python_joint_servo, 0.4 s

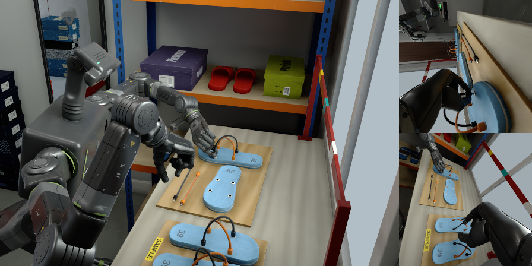R joints 109 61 -39 103 108 -105 4, 427 -280 255, 0 1 -100, 67 74 0, 11, tips 15 29 124, 15 65 125, 6 44 74, -10 40 66, -21 39 60. L joints 99 77 -85 123 107 -29 -79, 519 197 52, 76 -18 -63, 16 98 -9, 0, tips 16 -38 124, 20 -59 126, 7 -45 63, -10 -43 56, -22 -42 51. Torso joints 134. Base. Camera 537 -1055 766, -5 89 -45, 100 8 3
right.servo_j([1.897, 1.062, -0.673, 1.803, 1.883, -1.837, 0.077])
right.gripper.move(0.011)
right.move_thumb(0.015, 0.029, 0.124)
right.move_index(0.015, 0.065, 0.125)
right.move_middle(0.006, 0.044, 0.074)
right.move_ring(-0.010, 0.040, 0.066)
right.move_little(-0.021, 0.039, 0.060)
left.servo_j([1.733, 1.346, -1.478, 2.148, 1.863, -0.506, -1.382])
left.gripper.move(0.000)
left.move_thumb(0.016, -0.038, 0.124)
left.move_index(0.020, -0.059, 0.126)
left.move_middle(0.007, -0.045, 0.063)
left.move_ring(-0.010, -0.043, 0.056)
left.move_little(-0.022, -0.042, 0.051)
torso.move(0.134)
base.move(0.000, 0.000, 0.000)

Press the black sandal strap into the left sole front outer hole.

right.servo_j([1.898, 1.061, -0.673, 1.803, 1.883, -1.838, 0.078])
right.move_little(-0.021, 0.039, 0.059)
left.servo_j([1.730, 1.348, -1.480, 2.146, 1.866, -0.508, -1.387])
left.move_thumb(0.019, -0.057, 0.116)
left.move_index(0.020, -0.036, 0.116)
left.move_little(-0.022, -0.042, 0.050)
